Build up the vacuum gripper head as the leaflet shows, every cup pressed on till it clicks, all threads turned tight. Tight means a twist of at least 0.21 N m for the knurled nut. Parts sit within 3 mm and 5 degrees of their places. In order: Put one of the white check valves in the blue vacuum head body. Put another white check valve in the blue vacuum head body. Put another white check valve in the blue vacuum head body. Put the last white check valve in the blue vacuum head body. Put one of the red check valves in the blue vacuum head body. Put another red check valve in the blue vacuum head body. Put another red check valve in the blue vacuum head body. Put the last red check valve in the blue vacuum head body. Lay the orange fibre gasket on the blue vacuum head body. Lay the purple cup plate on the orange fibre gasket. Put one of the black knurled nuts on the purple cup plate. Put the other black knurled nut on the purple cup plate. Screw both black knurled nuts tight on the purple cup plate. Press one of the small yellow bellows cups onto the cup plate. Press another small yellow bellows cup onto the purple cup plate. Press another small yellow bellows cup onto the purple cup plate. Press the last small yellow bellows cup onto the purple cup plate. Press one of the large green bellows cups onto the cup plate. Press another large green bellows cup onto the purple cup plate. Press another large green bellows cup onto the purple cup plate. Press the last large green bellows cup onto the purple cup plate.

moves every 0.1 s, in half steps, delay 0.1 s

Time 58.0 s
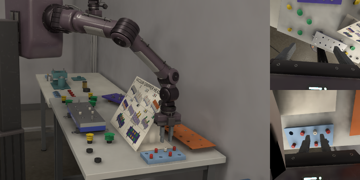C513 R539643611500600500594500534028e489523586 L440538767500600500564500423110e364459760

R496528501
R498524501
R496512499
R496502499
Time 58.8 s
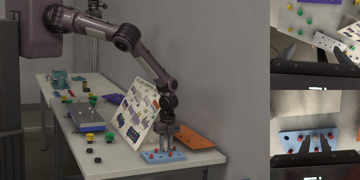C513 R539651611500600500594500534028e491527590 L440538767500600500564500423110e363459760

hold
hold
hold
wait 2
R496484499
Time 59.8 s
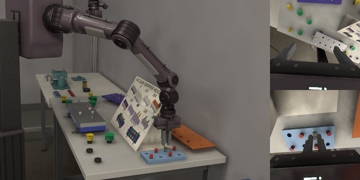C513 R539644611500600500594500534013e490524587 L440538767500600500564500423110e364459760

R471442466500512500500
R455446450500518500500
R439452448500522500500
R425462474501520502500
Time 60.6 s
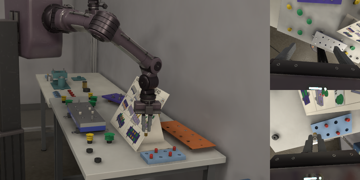C513 R514628606500600500599500516013e471516564 L439538767500600500564500423110e364459760

R428496577500498500500
R428496577500496500500
R428494577500496500500
R428494579500496500500
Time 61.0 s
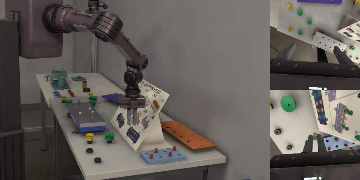C513 R498627624500600500598500518013e473516566 L440538767500600500564500423110e364459760

R429494581500496500500e548506551 Le506502500
R430494583501494502500e556504561
R433492581e557504575
R430494578500496500500
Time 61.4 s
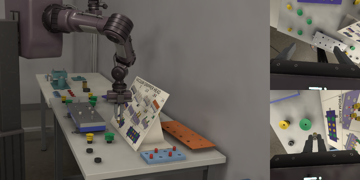C513 R483626642500600500598500521013e483518576 L440538767500600500564500423110e364460760

R431492580500494500500
R429494581500494500500
R430494583500496500500
R432494582500496500500e529518623
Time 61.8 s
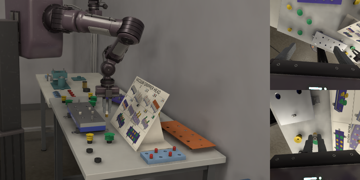C513 R468625659500600500597500525013e494521597 L440538767500600500564500423110e364459760

R433494581501496502500e517514624
R433496581503496501500e503516622
R431498580502494499500
R431498580500494500500
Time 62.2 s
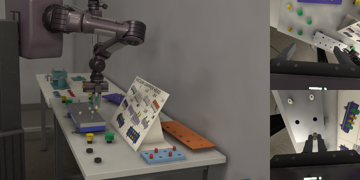C513 R453625678500600500596500528013e498525624 L440538767500600500564500423110e364460759

R433500581500496500500
R433504581500496500500e464512608
R433506579500494500500e453496612
R435514579502494499500e447498602
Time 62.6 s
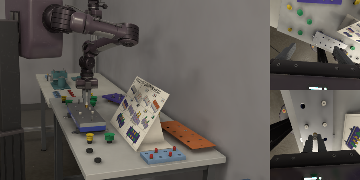C513 R438625696500600500595500531013e492529650 L439538767500600500564500423110e364460759

R437522573502496499500e445514583
R451530554
R469536532501498502500
R488524513
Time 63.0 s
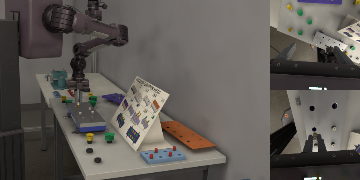C513 R426631711500600500594500534013e480531669 L439538768500600500564500423110e364460760

R498506501
R501498497502500499500
hold
hold
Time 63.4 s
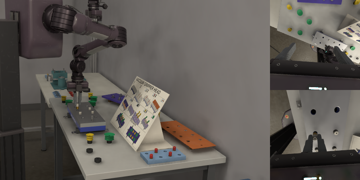C513 R425633712500600500594500535013e478534670 L440538767500600500564500423110e364460759

R501500497
R503502497
R503506497
R501510496
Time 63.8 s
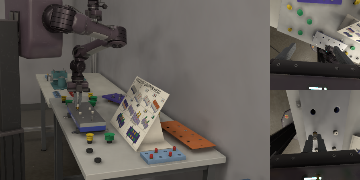C513 R426634712500600500594500535013e478534670 L439538767500600500564500423110e364460760

R501510496
R499510496499500498500
R499510496
R499510498
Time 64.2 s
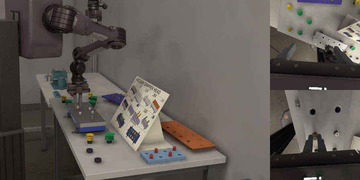C513 R426636712501600500594499535013e477535671 L439538767500600500564500423110e364460760

R499508498
R499508496
R501510496
R501510497
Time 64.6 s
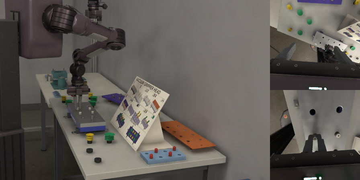C513 R426639712501600500594499535013e477536671 L439538767500600500564500423110e364460760

R499510498
hold
R499498498
hold
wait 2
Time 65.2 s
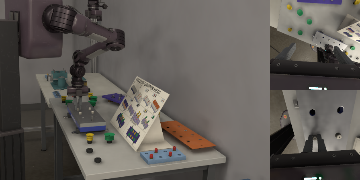C513 R426640712501600500594499535013e476537671 L439538767500600500564500423110e364460760

hold
hold
R501500496500500500511
hold
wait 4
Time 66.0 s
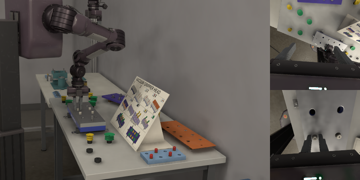C513 R426640712501600500594499535024e476537671 L439538767500600500564500423110e364460760

R499498498
R499484498
R499466496
R509456484
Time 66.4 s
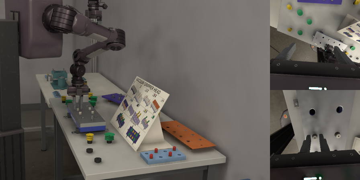C513 R426638712501600500594499535024e477537671 L439538767500600500564500423110e364460760

R526456465500504500504
R541464443500510500500
R556474425500512500500
R563484416501512502500e554474413
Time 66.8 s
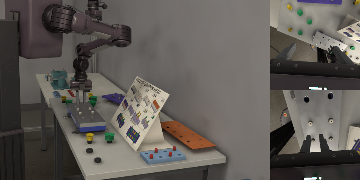C513 R433629703501600500595499530024e484532663 L439538767500600500564500423110e364460760

R565490413500514500500
R565492413500514500500
R565496415500514500500
R563498416500512500500
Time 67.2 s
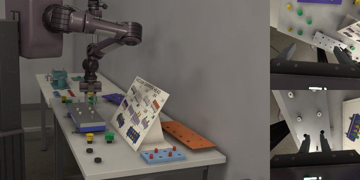C513 R448627684500600500598500520028e495527642 L440538767500600500564500423110e364460760

R563498416500512500500e511474383
R565498413500514500500e498472382
R563500414498514501500
R563502416497514499500
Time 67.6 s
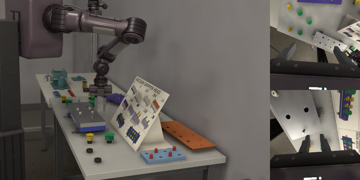C513 R463627665500600500600500509028e498522614 L440538767500600500564500423110e364460760

R564502418499514498500
R565502415500512500500
R565502415500512500500
R565502415499512498500
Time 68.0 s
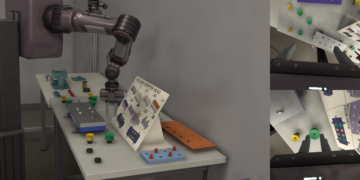C513 R478628647500600500600500500028e490519587 L440538767500600500564500423110e364460760

R567502419499510498500
R567502421500508500500
R570502422500508500500
R570504422499506498500
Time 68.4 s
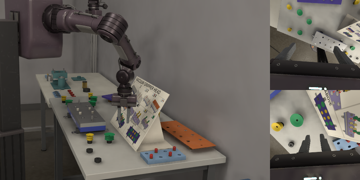C513 R493628628500600500600500492028e478517570 L440538767500600500564500423110e364460760

R570504424499504498500
R574504427
R574506429498498501500
R579508436500492500500
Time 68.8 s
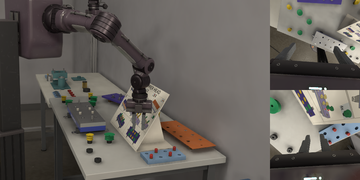C513 R510630611500600500599500490028e472516564 L440538767500600500564500423110e364460760

R582510443499484498500
R577512460499476498500
R569512480499470498500
R562514490499466498500
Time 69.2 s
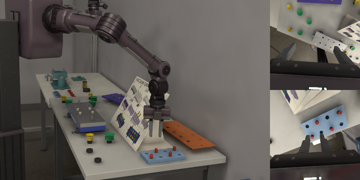C513 R528633601500600500600500505028e477517569 L440538767500600500564500423110e364460760

R559516494499464498500
R554518496499468498500
R544522497499472498500
R525516498500482500500
